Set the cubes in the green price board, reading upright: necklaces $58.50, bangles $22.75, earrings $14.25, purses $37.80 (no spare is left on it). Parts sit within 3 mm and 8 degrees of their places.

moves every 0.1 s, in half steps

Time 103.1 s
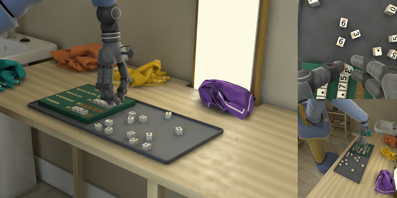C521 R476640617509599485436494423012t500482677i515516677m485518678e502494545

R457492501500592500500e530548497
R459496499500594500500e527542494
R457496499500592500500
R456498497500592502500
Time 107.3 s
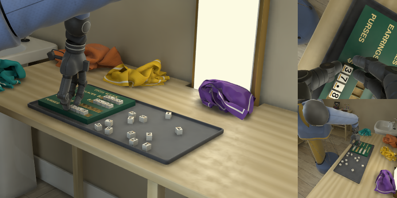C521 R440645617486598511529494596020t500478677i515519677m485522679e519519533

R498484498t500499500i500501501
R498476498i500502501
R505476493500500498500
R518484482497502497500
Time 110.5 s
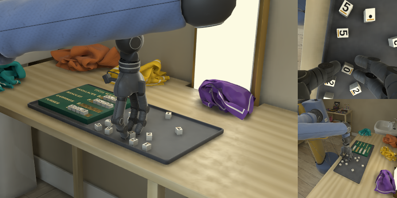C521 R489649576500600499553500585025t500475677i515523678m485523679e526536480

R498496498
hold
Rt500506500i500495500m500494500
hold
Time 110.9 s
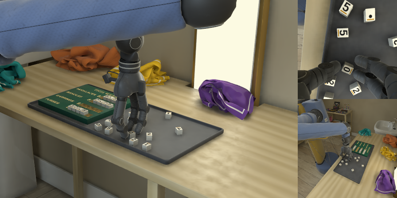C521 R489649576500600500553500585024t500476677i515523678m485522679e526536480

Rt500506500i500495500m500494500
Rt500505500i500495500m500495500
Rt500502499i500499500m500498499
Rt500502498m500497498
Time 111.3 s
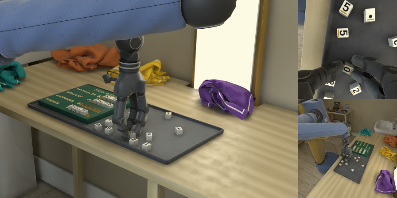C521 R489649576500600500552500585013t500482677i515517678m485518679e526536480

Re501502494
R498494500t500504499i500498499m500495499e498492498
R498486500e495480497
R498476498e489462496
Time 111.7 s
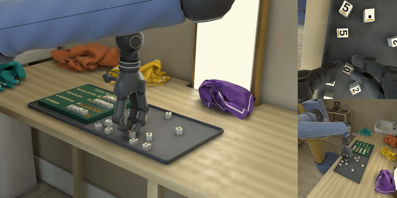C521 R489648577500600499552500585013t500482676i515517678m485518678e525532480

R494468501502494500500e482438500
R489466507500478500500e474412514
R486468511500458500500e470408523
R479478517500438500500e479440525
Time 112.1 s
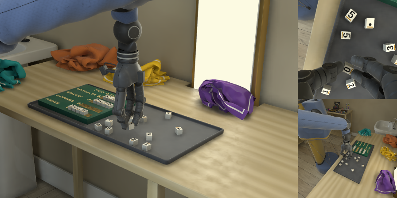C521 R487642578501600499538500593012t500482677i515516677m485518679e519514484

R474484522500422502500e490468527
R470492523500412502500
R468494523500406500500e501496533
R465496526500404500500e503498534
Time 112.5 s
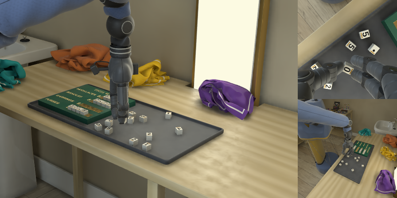C521 R483640582501600500483501599012t500482677i515516677m485518679e517507492

R467496528500404502500e496488538
R467496528500404502500
R467496526502404500500
R469496525502404500500
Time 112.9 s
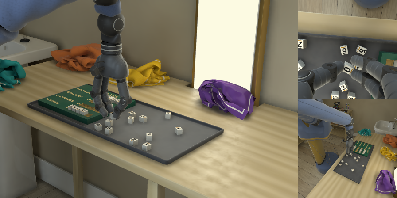C521 R475640589501600500417501555012t500482677i515516677m485518679e514501503

R467496526500402500500
R467498526500402500500
R467498528500402502500
R469498525500404502500
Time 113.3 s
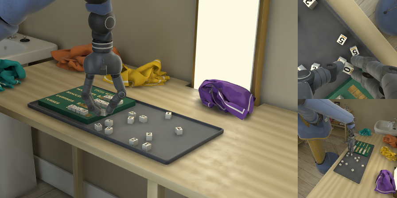C521 R468640595500600500401500485012t500482677i515516677m485518679e510495514

R469496525500404500500
R467496526502404500500
R467498526500408500500
R472502521500418502500
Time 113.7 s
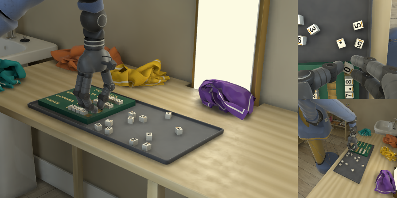C521 R462640600500600500429500430012t500482677i515516677m485518679e505490525

R477502517500432502500
R482502512502450500500
R487500507502466500500
R492498502
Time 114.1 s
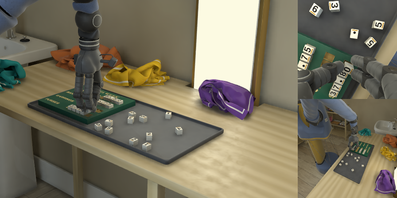C521 R458641604500600500470500405012t500482677i515516677m485518679e503488530

hold
hold
R496504501500498500500
R497508503
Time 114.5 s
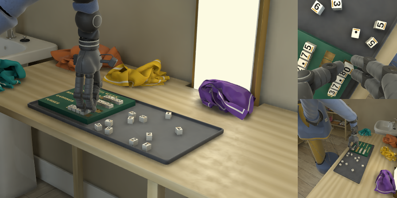C521 R458642604500600500472500404012t500482677i515516677m485518679e503488531

R496510501500498500500
R498510498
R498510498
R498508498
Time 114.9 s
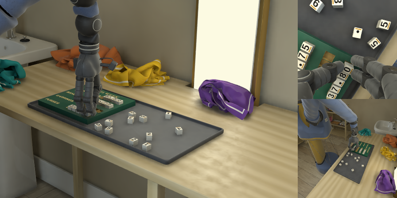C521 R458645605500600500473500404012t500482677i515516677m485518679e503490533

hold
hold
hold
Rt500501500m500497499
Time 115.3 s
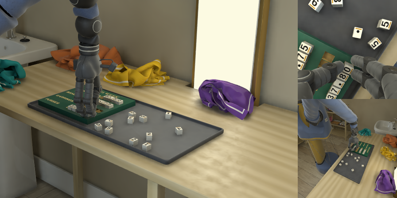C521 R458645604500600500473500404012t500482677i515516677m485518679e503490533

Rt500501500m500499500
Rt500499500i500502500m500502500
Rt500497500i500503500m500503500
Rt500496500i500505500m500504500
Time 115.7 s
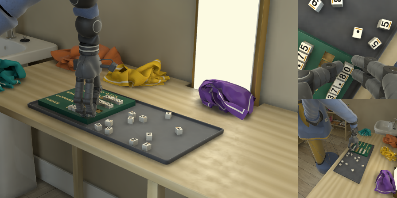C521 R458645604500600500473500404015t500481677i515517677m485520679e503490533

Ri500503500
Rm500502499
Ri500501500
R498494498m500500499
R498490498i500501501
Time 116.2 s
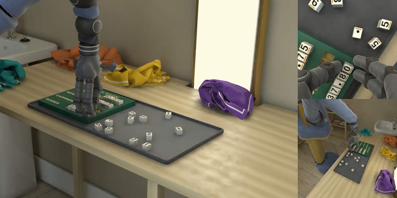C521 R458645604500600500473500404021t500478677i515520677m485522678e503490533

R498482498i500501501
R498476498
R504474491498496502500
R518476478499488506500
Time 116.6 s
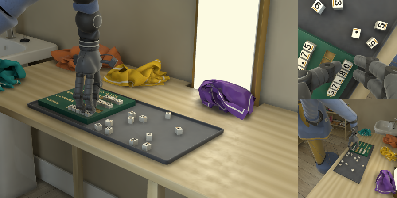C521 R458642604500600500473500404021t500478677i515521678m485522678e503488529

R534484458498480511500
R548490440495470513500e543540400
R560494427493464516500e538544395
R566496420492460518500
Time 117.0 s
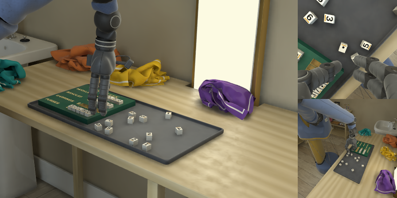C521 R468639592489599496495496400021t500478677i515521678m485522678e511495508

R570498417490456519500
R570502417487456517500
R566508420485458516500m500499500
R558512430486464511500
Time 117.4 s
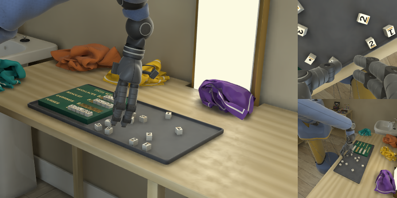C521 R483640574478596484528490404021t500478677i515521678m485522678e513499494

R547512444488470509500
R535512455489478507500
R523508472492486502500
hold
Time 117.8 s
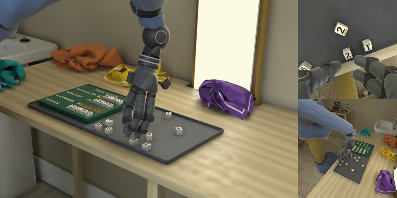C521 R491643564476593473544486411021t500478677i515521678m485521678e512496497

hold
R498496498
hold
R498500498t500503499i500498500m500499500
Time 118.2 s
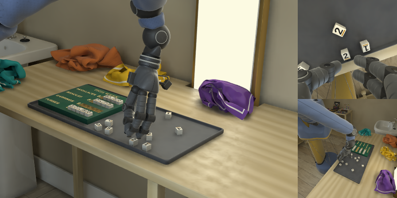C521 R492643564477593473544485412021t500478677i515521678m485521678e511496498

R496508501502500502500t500504498i500498499m500498499
R496514501t500502499m500499499
R498516498t500499500i500499500m500499500
R498514498t500499501
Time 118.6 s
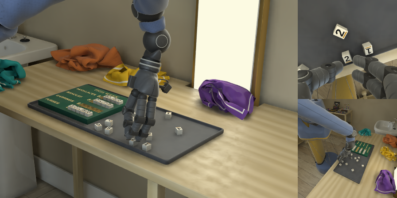C521 R491646564476593473545486412017t500480676i515519677m485520677e513498498

R498512498
R498506498
hold
hold
Rt500504500i500496500m500496500
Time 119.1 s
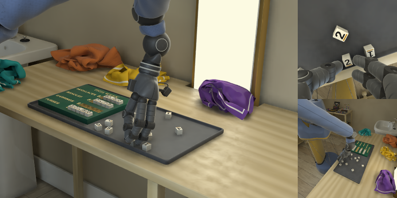C521 R491648564476593473545486412017t500480677i515519678m485520678e513499499

Rt500505500i500495500
Rt500505500i500495500m500495500
Rt500504500i500496500m500495500
Rt500502499i500498499m500499500
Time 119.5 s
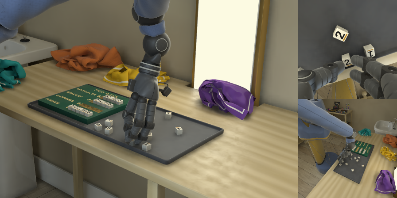C521 R491648564476593473545486412009t500484677i515516679m485515678e513499499

hold
Rt500504499i500496499m500499500
R498494498
R498490498
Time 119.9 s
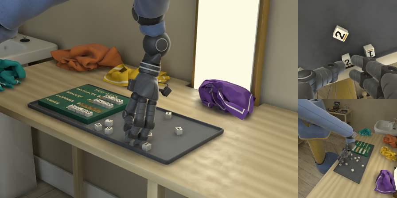C521 R491648564476593473545486412007t500485677i515516679m485514678e513499499

R498480498
R494472501
R487466515
R479464533
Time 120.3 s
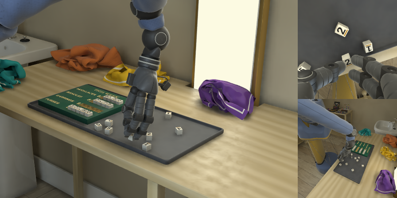C521 R490643566476593474544486411007t500485677i515516679m485513678e512497498

R465472553
R454482570500502500500
R446490582
R443494586
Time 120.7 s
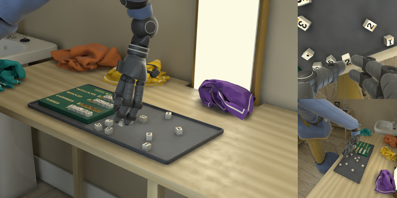C521 R481639580476593473544486411007t500485677i515516679m485513678e509494512

R442496589
R442496589
R442498589
R443500586
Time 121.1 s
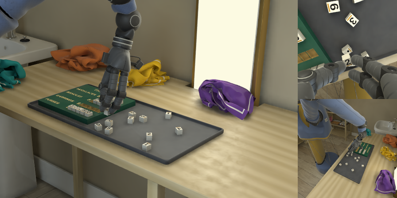C521 R471639597477593473544485411007t500485677i515516679m485513678e505492532

R449502577
R455504567e495524561
R466504551e509538541
R477502534e510532526
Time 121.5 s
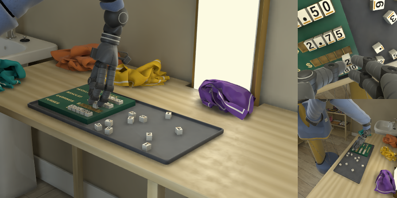C521 R460640614476593473544485411007t500485677i515516679m485513678e502495547

R487500517502502500500
hold
hold
hold
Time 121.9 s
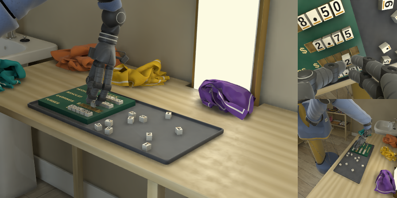C521 R458641617476593473543486411007t500485677i515516679m485513678e502497548

R500502498500502502500
R500508498
R500510498
R498510498
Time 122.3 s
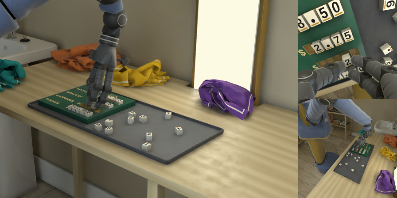C521 R459643617475593474543486411007t500485677i515516679m485513678e503498548

R498508498
R498504498
hold
hold
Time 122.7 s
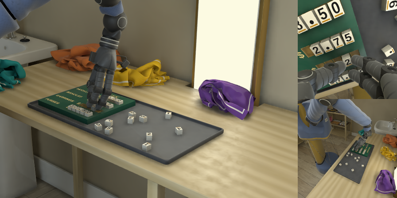C521 R459644617475593474543486411007t500485677i515516679m485513678e503499549

hold
Rt500501500i500497499
Rt500501500i500499500
Rt500499500i500502500m500502500
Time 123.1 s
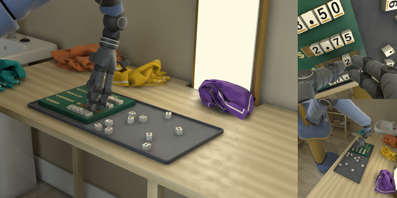C521 R459644617475593474543486411007t500485677i515516679m485513678e503499549

Rt500497500i500503500m500503500
Rt500496500i500504500m500505500
Rt500495499m500505500
Ri500501499
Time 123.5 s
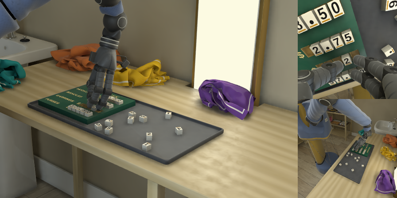C521 R459644617475593474543486411016t500480677i515520679m485518678e503499549

hold
hold
hold
R498494498
R498490498
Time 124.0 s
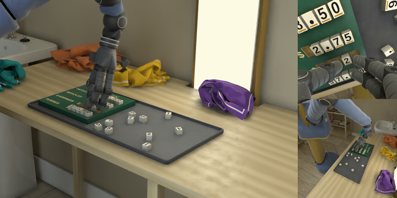C521 R459644617475593474543486411018t500479676i515520678m485519678e503499549

R498482498
R498474498
R503478485502506498500
R514488462507514492500
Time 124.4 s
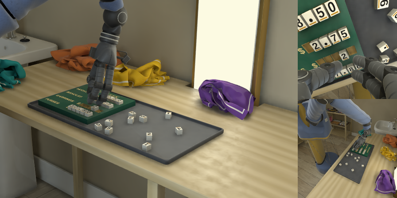C521 R459640614476594476540487409018t500479676i515520678m485519678e504497545

R527496437511524485500
R535500416514532480500
R539502407516538478500e553542353
R539506407515538476500e545550359
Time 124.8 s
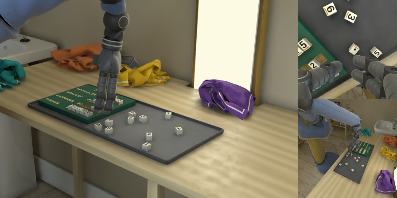C521 R468641597485599492514494401018t500479676i515520678m485519678e514502518

R537510410513536475500e532550376
R531510426509530477500e520544407
R522508444504524481500e514532442
R511506467501514487500e508518470
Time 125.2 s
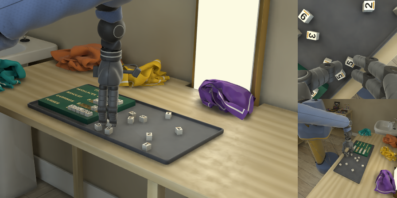C521 R475644583499600500493500400018t500479676i515520678m485519678e519511496

R503502487
hold
hold
hold
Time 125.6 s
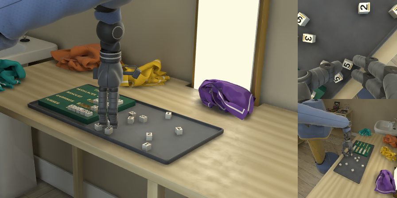C521 R475644582500600500492500400018t500479676i515520678m485519678e519511495

hold
R500502498t500498500i500502500m500502500
R500510498
R500514498m500502500
R498512500
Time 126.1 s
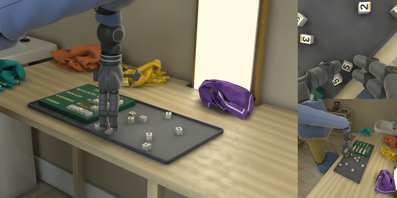C521 R476646582500600500493500400021t500477676i515521678m485521678e520512496

R501508506
R503502512
R502502508
R498502502
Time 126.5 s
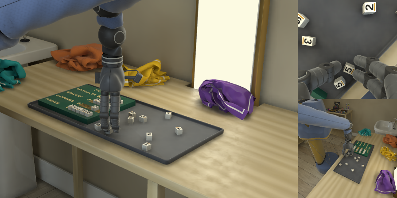C521 R476648584500600500493500400022t500477676i515522678m485521678e520512498

R498502498
R498502498
hold
hold
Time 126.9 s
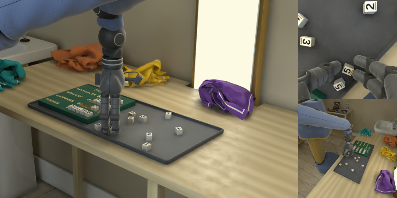C521 R476649584500600500493500400022t500477676i515522678m485521678e520513498

hold
Rt500505500i500495500m500495500
hold
Ri500495500m500495500
Rt500501500i500499500m500499500
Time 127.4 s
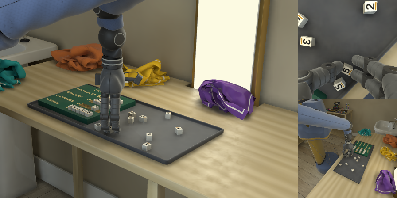C521 R476649584500600500493500400014t500481677i515517678m485518678e520513498

Rt500501499i500499499m500499499
hold
R498496498t500503499i500498499m500497499
R498492498
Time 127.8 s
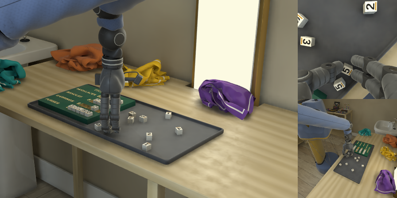C521 R476649584500600500493500400013t500481676i515516677m485518678e520513498

R498484500i500499500
R498476498
R494470510500504500500
R486466530500508500500
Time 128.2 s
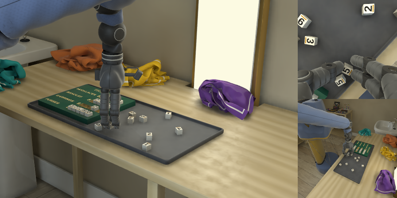C521 R476646584500600500492500400012t500482676i515515677m485518678e519511497

R477470554500512500500
R468478579500516500500
R464488588500518500500
R466496585500518500500
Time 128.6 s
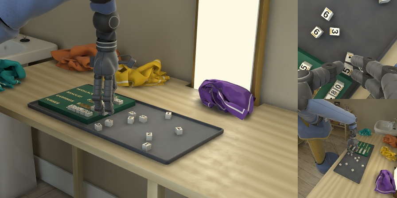C521 R470640600500600499480499402012t500482676i515515677m485518678e513500516

R471502572502516500500
R477502554502512502500
R485500532502508502500
hold
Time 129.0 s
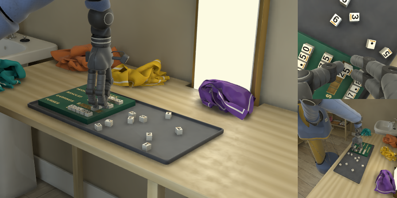C521 R466641612500600499471499404012t500482676i515515677m485518678e508497531

hold
R498496498
hold
R498500500502498500500
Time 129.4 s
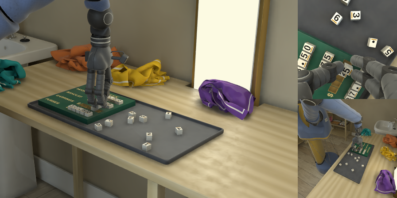C521 R465641613500600500471500404012t500482676i515515677m485518678e508497531

R498506500502494500500
R500510498502494500500
R498510498
R498510498
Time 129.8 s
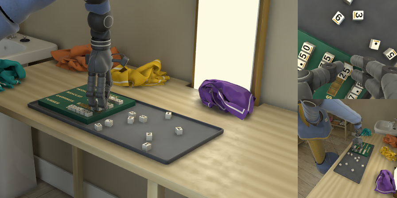C521 R465644613500600501474501403012t500482676i515515677m485518678e509498531

R498508498
R498504498
hold
hold
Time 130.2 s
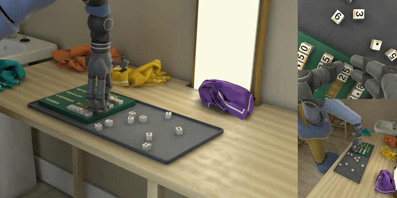C521 R465645613500600501474501403012t500482676i515515677m485518678e509499532

hold
Rt500501500m500498500
Rt500501500m500499500
Rt500498500i500502500m500502500
Rt500497500i500503500m500503500
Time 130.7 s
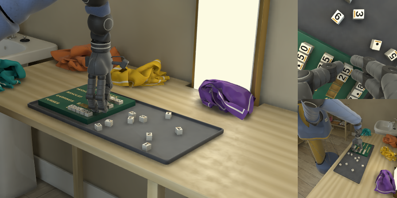C521 R465645613500600501474501403013t500481676i515515677m485519679e509499532

Rt500497500i500504500
Ri500504500
Rt500498500
Ri500502501
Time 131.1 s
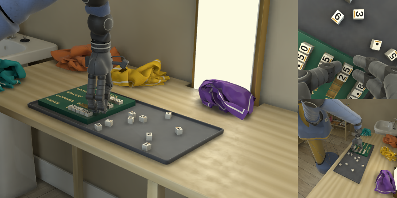C521 R465645613500600501474501403020t500478676i515520677m485521679e509499532

R498494498i500502501
R498490498
R498484498
R498476498
